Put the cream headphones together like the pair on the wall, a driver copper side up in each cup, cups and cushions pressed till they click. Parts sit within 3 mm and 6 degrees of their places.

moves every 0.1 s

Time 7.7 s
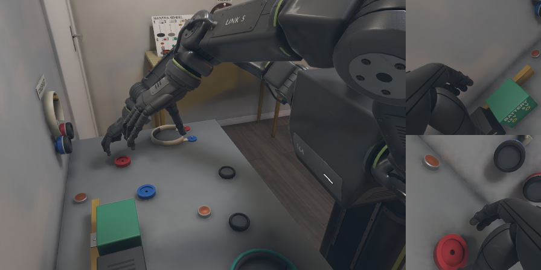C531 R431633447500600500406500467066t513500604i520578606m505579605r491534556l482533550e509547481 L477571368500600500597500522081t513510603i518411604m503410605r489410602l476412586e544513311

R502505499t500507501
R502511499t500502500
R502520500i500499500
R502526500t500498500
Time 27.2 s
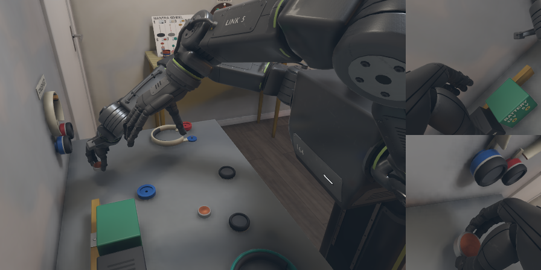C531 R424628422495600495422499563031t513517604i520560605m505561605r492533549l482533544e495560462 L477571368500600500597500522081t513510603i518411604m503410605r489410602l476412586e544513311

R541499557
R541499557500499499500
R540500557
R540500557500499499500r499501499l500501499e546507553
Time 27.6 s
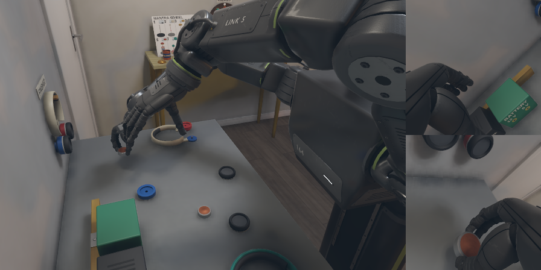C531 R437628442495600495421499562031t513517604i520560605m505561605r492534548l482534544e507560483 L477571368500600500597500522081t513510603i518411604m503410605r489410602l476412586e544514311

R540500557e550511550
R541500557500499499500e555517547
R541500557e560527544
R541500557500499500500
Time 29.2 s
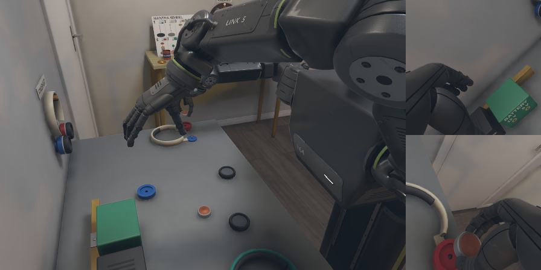C531 R482628508495600495419499558031t513517604i520560605m505561605r491536547l481535543e578583510 L477571368500600500597500522081t513510603i518411604m503410605r489410602l476412586e543514311

hold
hold
R501503499
R500507498
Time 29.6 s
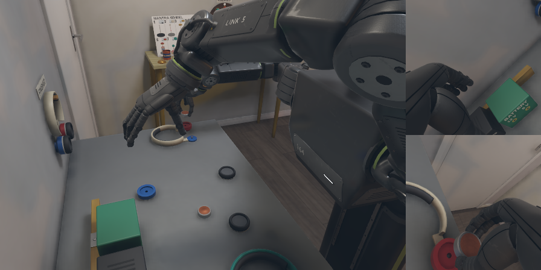C531 R482628508495600495419499558031t513517604i520560605m505561605r491536547l481535543e578583510 L477571368500600500597500522081t513510603i518411604m503410605r489410602l476412586e543514311

R500512498
R500515497
R501516498
R501515498
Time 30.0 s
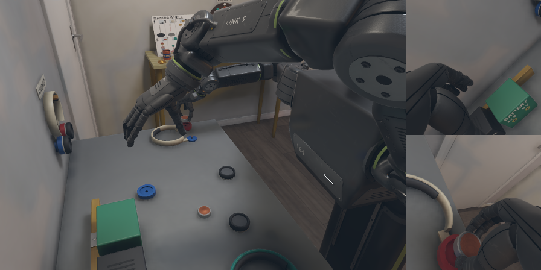C531 R482634507496600495419500558031t513517604i520560605m505561605r491536547l481535543e577583510 L477571368500600500597500522081t513510603i518411604m503410605r489410602l476412586e543514311

R501512499500500500500
R501510499
R501507500
R501506500
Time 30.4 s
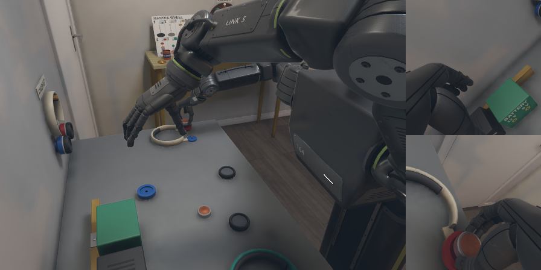C531 R481637507496600495419500558031t513517604i520560605m505561605r491536547l481535543e577583510 L477571368500600500597500522081t513510603i518411604m503410605r489410602l476412586e543514311

R501504499
R501503499
Re500505499
hold
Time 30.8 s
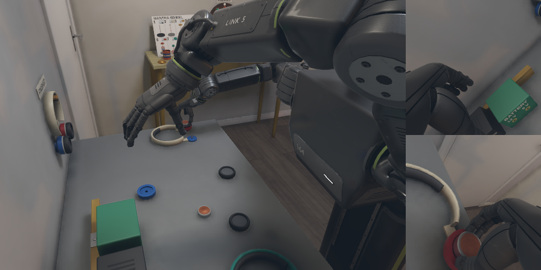C531 R481639507496600495419500558031t513517604i520560605m505561605r491536547l481535543e577583510 L477571368500600500597500522081t513510603i518411604m503410605r489410602l476412586e543514311

hold
hold
hold
Rt501508499i500496499m500496499
Rt500501500i500499500m500499500
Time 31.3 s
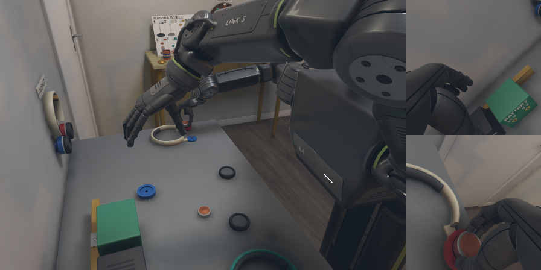C531 R481639507496600495419500558032t513517604i520560605m505561605r491536547l481535543e577584510 L477571368500600500597500522081t513510603i518411604m503410605r489410602l476412586e543514311

Rt500499500i500501500m500501500
Rt500499500i500502500m500502500
Rt500499500i500503500m500503500
Rt500498500i500503500m500503500
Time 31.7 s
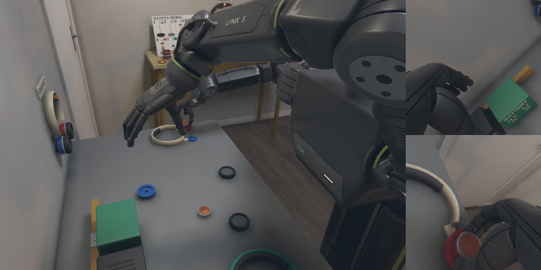C531 R481639507496600495419500558036t513515605i520563605m505563605r491536547l481535543e577584510 L477571368500600500597500522081t513510603i518411604m503410605r489410602l476412586e543514311

Rt500493500i500508500m500509500r500500502l501498502
Rm500510500r500499503l500499502
Rt500495500m500510500r500498506l501498505
Rl500499503
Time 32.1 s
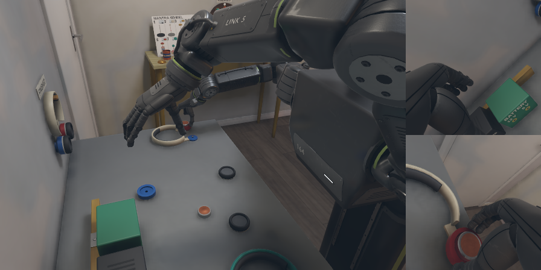C531 R481639507496600495419500558051t513508605i520570605m505574605r491534551l482534546e577584510 L477571368500600500597500522081t513510603i518411604m503410605r489410602l476412586e543514311

Rm500499500r500500503
Rm500496500r500500503l500500501
Rr500500502l500500501
hold
Rr500500501l500500501
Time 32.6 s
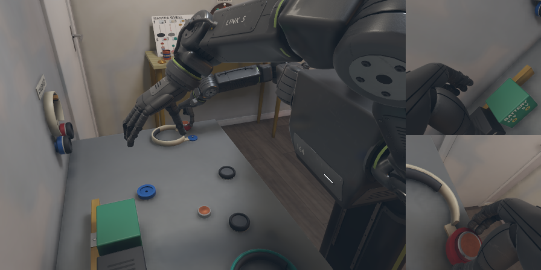C531 R481639507496600495419500558050t513508605i520570605m505571605r491534555l482533549e577584510 L477571368500600500597500522081t513510603i518411604m503410605r489410602l476412586e543514311

Rl501500501
Rl501500501
Rl501500501
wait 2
R501497499 L501498499
R501494499e500494500 L501495499e500495501
R502488499e500488500 L502489499e500490501
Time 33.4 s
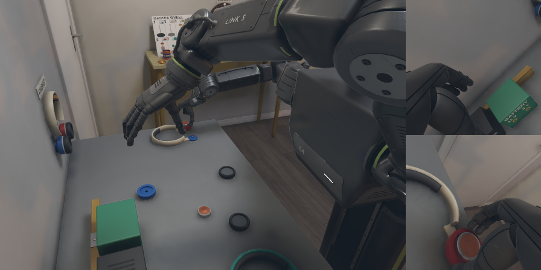C531 R481638507496600495419500558050t513508605i520570605m505571605r491534555l482533550e577584510 L477570368500600500597500522081t513510603i518411604m503410605r489410602l476412586e543513311

R502482499e499481500 L502483499e500483501
R501476499e499477500 L502477499e500478501
R501471500e499474500 L501471499e500475501
R501468500e500473500 L501467499e500474501
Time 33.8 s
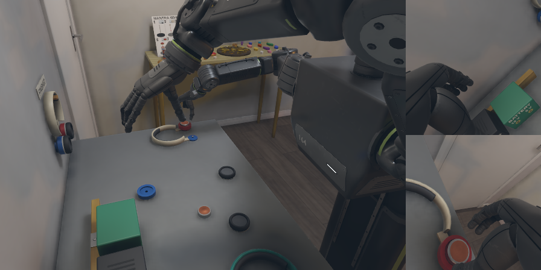C531 R481630507496600495419500558050t513508605i520570605m505571605r491534555l482533550e577577510 L477561368500600500597500523081t513510603i518411604m503410605r489410602l476412586e544506311

R501469500e500474500 L501469500e500474501
R501471499e500474500 L502472500e499474501
R501473499e499474500 L502474499e499474501
R501473499e499473500 L501473499e499474501
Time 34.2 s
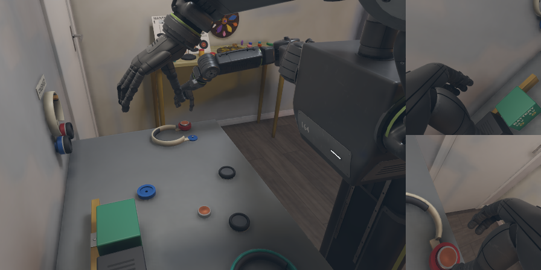C531 R482620507496600495419500558050t513508605i520570605m505571605r491534555l482533550e577568510 L477552368500600500597500523081t513510603i518411604m503410605r489410602l476412586e544497311

R501473499e499474500 L501474499e499474501
R501473499e499474500 L501473499e499474501
R501474500e499474500 L502475499e499474501
R501473500e499473500 L502473499e499474501
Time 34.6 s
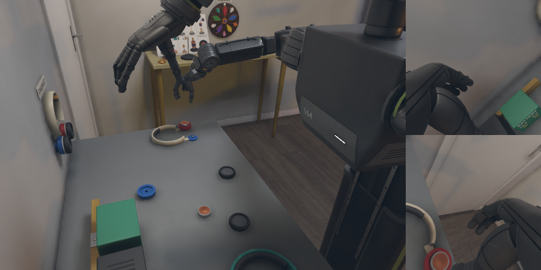C531 R481611507496600495419500558050t513508605i520570605m505571605r491534555l482533550e577559510 L477543368500600500597500522081t513510603i518411604m503410605r489410602l476412586e544488311

R501472499e499473500 L502473499e499474501
R501473499e499473500 L501473499e499474501
R501473499e499474500 L501474499e499474501
R501473499e499474500 L501474499e499474501
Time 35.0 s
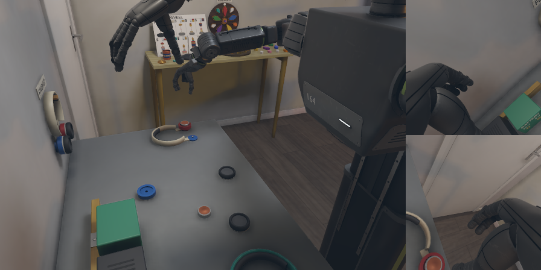C531 R481602507496600495419500558050t513508605i520570605m505571605r491534555l482533550e577550510 L477534368500600500597500522081t513510603i518411604m503410605r489410602l476412586e544479311

R501472499e500473500 L502473499e500474501
R502473499e500474500 L502474499e500474501
R502474499e500474500 L502474499e499474501
R502473500e499474500 L502473499e499474501
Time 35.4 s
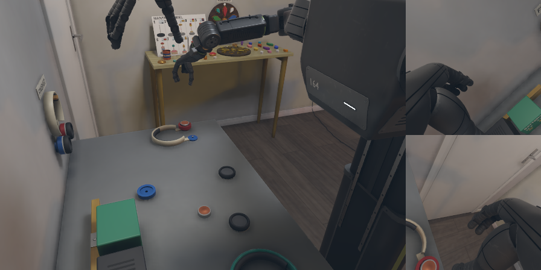C531 R481594507496600495419500558050t513508605i520570605m505571605r491534555l482533550e577541510 L477526368500600500597500522081t513510603i518411604m503410605r489410602l476412586e544470311

R501473500e499474500 L501473499e499474501
R501475499e499474500 L501475499e499474501
R501479499e498474500 L501479499e498475501
R501484499e498479500 L502485499e498480501
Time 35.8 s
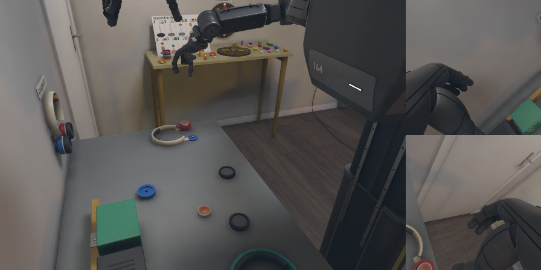C531 R481585507496600495419500558050t513508605i520570605m505571605r491534555l482533550e577532510 L477517368500600500597500522081t513510603i518411604m503410605r489410602l476412586e544462311

L502491499
hold
R501497499
hold
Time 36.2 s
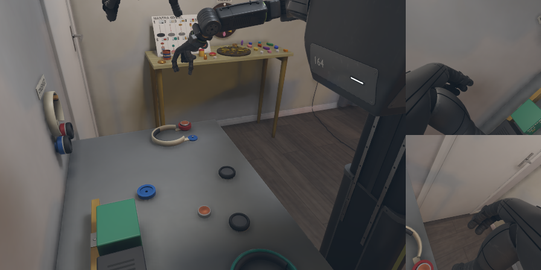C531 R481584507496600495419500558050t513508605i520570605m505571605r491534555l482533550e577529510 L477516368500600500597500522081t513510603i518411604m503410605r489410602l476412586e543459311

hold
hold
R501501494500498500500t500498500i500502500m500502500
R499503487500496500500t500493500i500508500m500507500
R496506477501494500500t500492500i500508500m500508500
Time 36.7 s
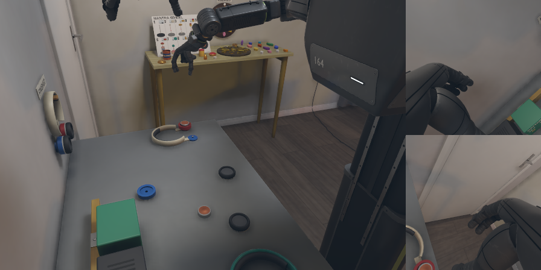C531 R481584506496600494418500557054t513506605i520573606m505573605r491534555l482533550e576529510 L477516368500600500597500522081t513510603i518411604m503410605r489410602l476412586e544459311

R493509468501493500500
R491513456501492500500
R489516448501492500500
R488518443501491500500e454484502
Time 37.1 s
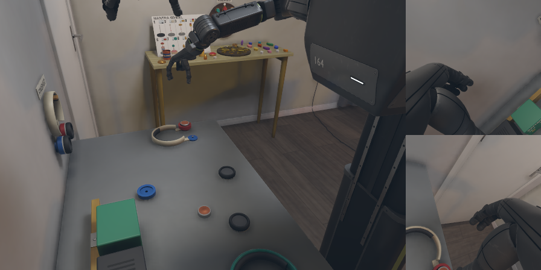C531 R478589493496600496413499550066t513500605i520578605m505579605r491534555l482533550e569527511 L477516368500600500597500522081t513510603i518411604m503410605r489410602l476412586e544459311

R487519441501491499500e444478500
R487520438500491499500
R487520438500492500500
R487520437500492500500
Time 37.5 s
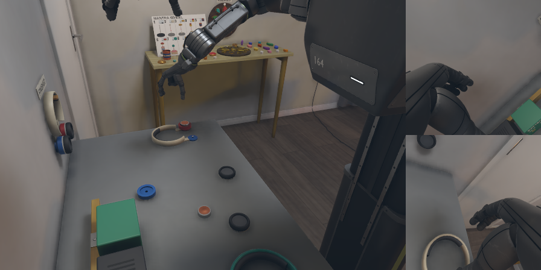C531 R473596472498600496409499541066t513500605i520578605m505579605r491534555l482533550e549521510 L477516368500600500597500522081t513510603i518411604m503410605r489410602l476412586e544459311

R488519438500491500500
R488519438501491500500
R488519439501491500500e441509468
R487519439501491500500e444510465
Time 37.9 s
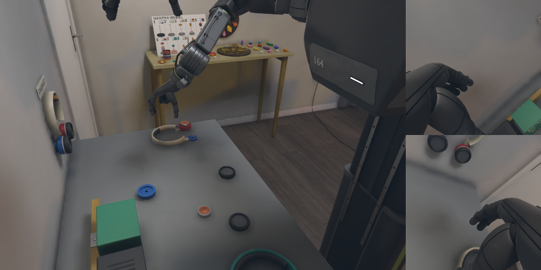C531 R468603452498600498405499531066t513500605i520578605m505579605r491534555l482533550e527521501 L477516368500600500597500522081t513510603i518411604m503410605r489410602l476412586e544458311

R487520438500492500500
R487519438500492500500
R488520438500492500500
R488521440500491500500
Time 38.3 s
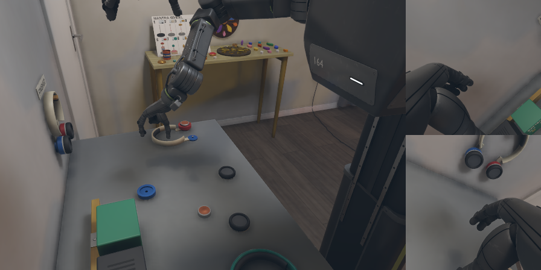C531 R463610431499600498402499522066t513500605i520578605m505579605r491534555l482533550e510526487 L477516368500600500597500522081t513510603i518411604m503410605r489410602l476412586e544459311

R488524442501491500500e465518450
R490531449501491500500e472520453
R492538458501492500500e479523456
R495541472500492500500e488525466
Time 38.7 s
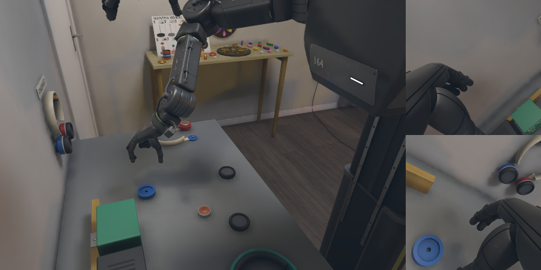C531 R459620413500600499401500511066t513500605i520578605m505579605r491534555l482533550e500533471 L477516368500600500597500522081t513510603i518411604m503410605r489410602l476412586e544458311

R497538484500492500500
R500529493500492500500
R501520498501493500500
R501511500
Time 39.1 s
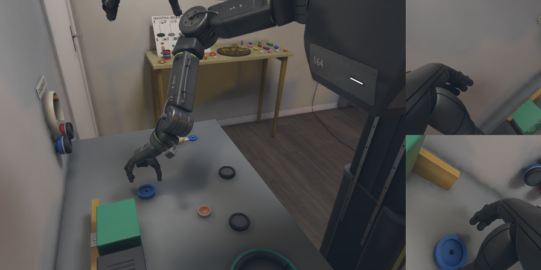C531 R459632408500600500400500502066t513500605i520578605m505579605r491534555l482533550e498540465 L477515368500600500597500522081t513510603i518411604m503410605r489410602l476412586e544458311

hold
hold
hold
hold
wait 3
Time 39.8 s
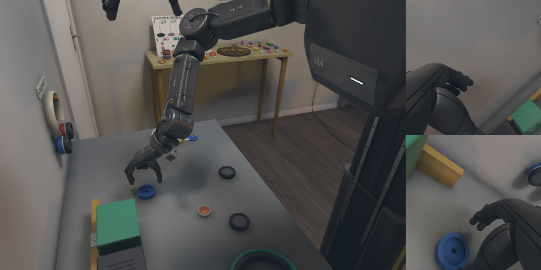C531 R458633409500600500400500501066t513500605i520578605m505579605r491534555l482533550e498540464 L477515368500600500597500522081t513510603i518411604m503410605r489410602l476412586e544458311

R500499500
hold
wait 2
R501504500t500502500i500498500m500497500
R501511499i500499500m500498500
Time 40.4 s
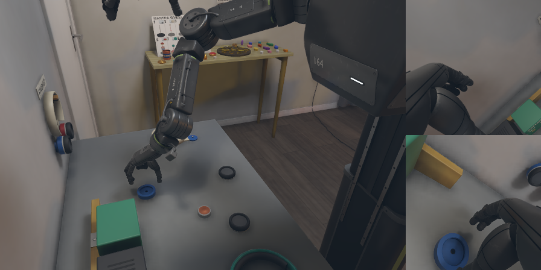C531 R458633409500600500400500501066t513500605i520578605m505579605r491534555l482533550e498540464 L477515368500600500597500522081t513510603i518411604m503410605r489410602l476412586e544458311

R501520499t500508500i499497500m500496500r500500499l500500499
R501526499t500501500i499500500m500499500r500500501l500500501
R501524500t500506500i500497500m500496500r500500499l500499500e501515488
R501518499t500499500i500499500m500499500r500500501l500500501e500510489
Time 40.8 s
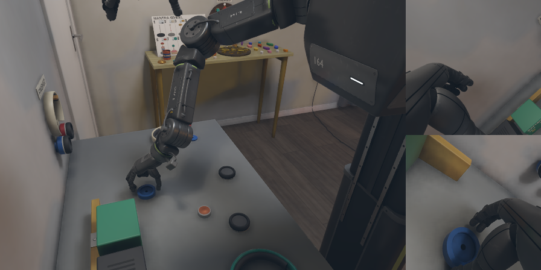C531 R458641409501600500400501501059t513504605i519576605m505575605r492534555l482533550e499546461 L477516368500600500597500522081t513510603i518411604m503410605r489410602l476412586e544458311

R501510500
Rm500501500
hold
hold
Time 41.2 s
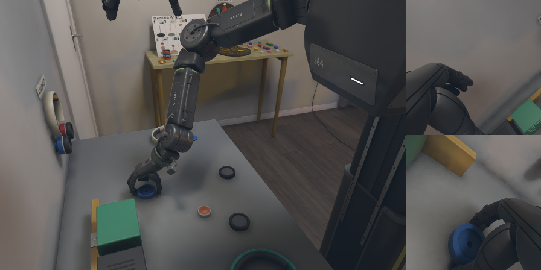C531 R458644409500600500400500501059t513504605i520575605m505575605r492534556l482533550e499547460 L477515368500600500597500522081t513510603i518411604m503410605r489410602l476412586e544458311

hold
Rt500504500i500496500m500495500
hold
Rt500504500i500496500m500495500
Rt500504500i500496500m500495500
Rt500499500i500496500m501500500
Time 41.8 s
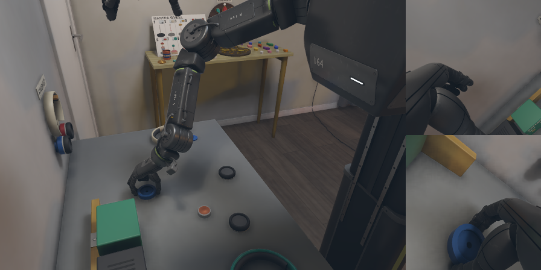C531 R458644409500600500400500501051t513507605i520571605m505570605r492534556l482533550e499547460 L477516368500600500597500522081t513510603i518411604m503410605r489410602l476412586e544458311

Ri500495500m500501500
Rt500501500i501500500m500499500
Rt500509500i500499500m500496500r500500499l500500499
Rt501515499i500496500m500493499r500500497l501500498
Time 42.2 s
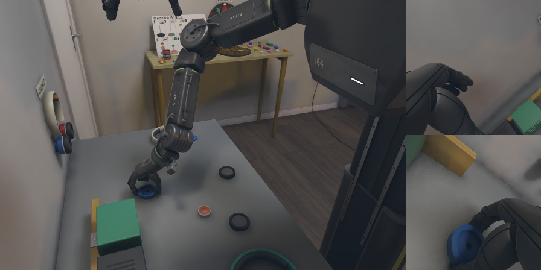C531 R458644409500600500400500501050t513507605i520569606m505569605r492534556l482533550e499547460 L477515368500600500597500522081t513510603i518411604m503410605r489410602l476412586e544458311

Rt501517498i499493499m500492498
R501496499t501515498l501500498
R501490499t501515498i499491499m500491498r500500498l501500498
R501481501r500500498
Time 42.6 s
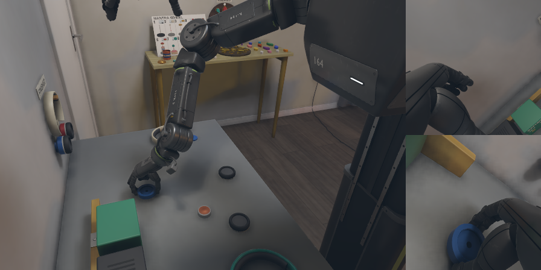C531 R458643409500600500400500501047t513509604i520569605m505569605r492534553l483533548e499546460 L477516368500600500597500522081t513510603i518411604m503410605r489410602l476412586e544458311

R503471504r500500498l500500498
R506465513500503500500
R512464527500506500500r500500498l500500498e507475533
R517470542500510500500e513478538
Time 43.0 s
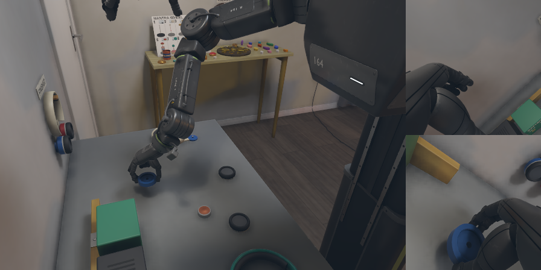C531 R459632413500600500400500503047t513509604i520569605m505569605r492534551l482533546e500540468 L477516368500600500597500522081t513510603i518411604m503410605r489410602l476412586e544458311

R522481552500512500500e520483542
R525491558500514500500r500501498l500501499e525488542
R526497560500514500500
R526499561500514500500
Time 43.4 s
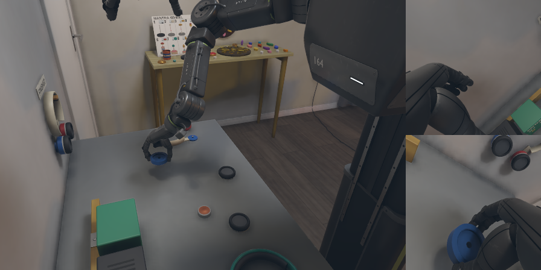C531 R467628431500600500402500518047t513509604i520568605m505568605r492534549l482534544e508535482 L477515368500600500597500522081t513510603i518411604m503410605r489410602l476412586e544458311

R526500561500514500500
R526500561501514500500r500501499l500501499
R526500561501514500500
R525499560501514500500
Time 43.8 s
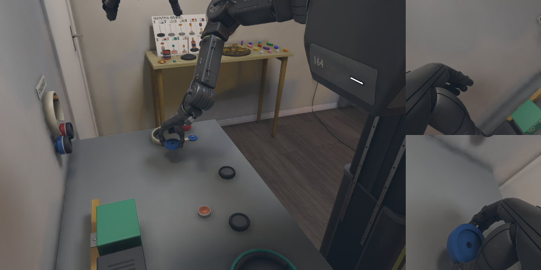C531 R475628453500600500406500534047t513509604i520568605m505568605r492535548l482535543e520532495 L477515368500600500597500522081t513510603i518411604m503410605r489410602l476412586e544458311

R525499560500514500500
R525499559500514500500
R525499558500513500500
R523499553501513500500
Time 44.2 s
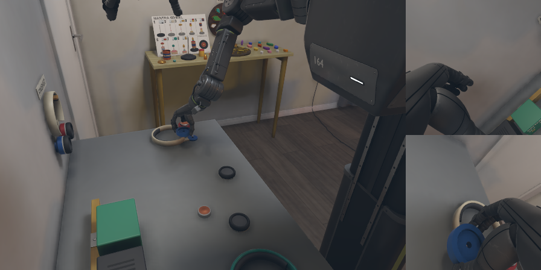C531 R483628473500600499413500549047t513509604i520568605m505568605r492535548l482535543e533528503 L477515368500600500597500522081t513510603i518411604m503410605r489410602l476412586e544458311

R520499546501514499500
R515499535501513500500
R511499525500511500500
R507499515500508500500
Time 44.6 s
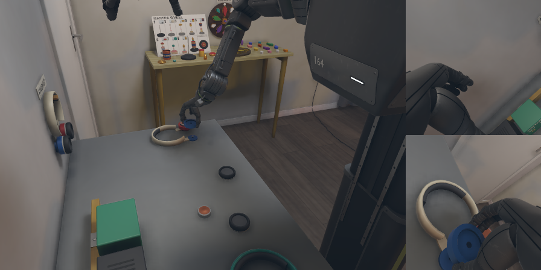C531 R489628487500600500421500562047t513509604i520568605m505568605r492535548l482535543e540525507 L477515368500600500597500522081t513510603i518411604m503410605r489410602l476412586e544458311

R504499507
R502499502
hold
hold
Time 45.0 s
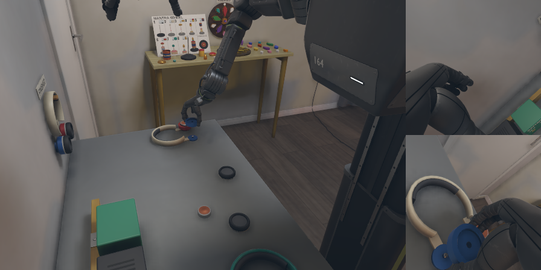C531 R490628489500600500424500565047t513509604i520568605m505568605r492535548l482535543e541525507 L477516368500600500597500522081t513510603i518411604m503410605r489410602l476412586e544458311

R501505499
R501511499
R501518499
R502522499
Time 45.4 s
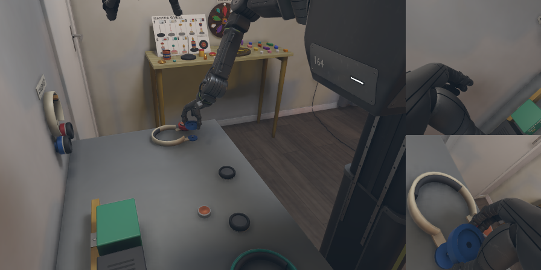C531 R490632489500600500424500565047t513509604i520568605m505568605r492535548l482535543e538527506 L477515368500600500597500522081t513510603i518411604m503410605r489410602l476412586e544458311

R502523498
R502521499
R501517499
R501513500
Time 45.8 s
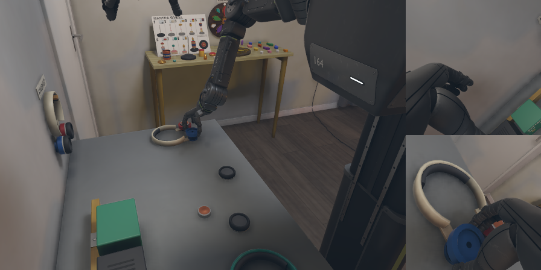C531 R490640489500600500424501565047t513509604i520568605m505568605r492535548l482535543e534531503 L477516368500600500597500522081t513510603i518411604m503410605r489410602l476412586e544458311

R501509499
R502506499
R501504499
R501502499
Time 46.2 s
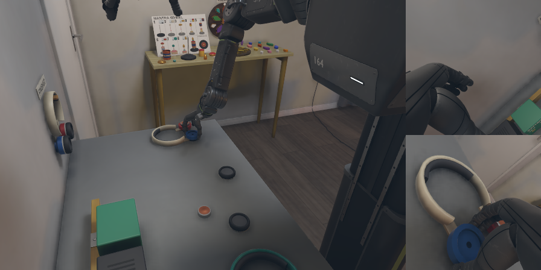C531 R490642489500600500424500565047t513509604i520568605m505568605r492535548l482535543e532533502 L477515368500600500597500522081t513510603i518411604m503410605r489410602l476412586e544458311

R501501500
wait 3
Rt501508500i499496500m500496500
Rt500499500i500499500m500499500
Ri500501500m500501500
Rt500499500i500502500m500502500
Rt500499500i500503500m500503500
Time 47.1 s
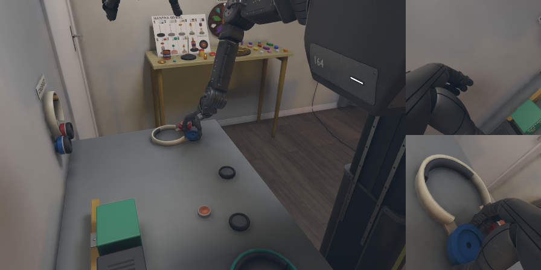C531 R490643489500600500424500565052t513506604i520570605m505570605r492535548l482535543e532533502 L477516368500600500597500522081t513510603i518411604m503410605r489410602l476412586e544458311

Rt500498500i500503500m500503500
Rt500497500
R501499499t500499500i500502500m500502500r500500502l500499503
R501496499r500499503
R501491499l500498505
R501487499r500499505
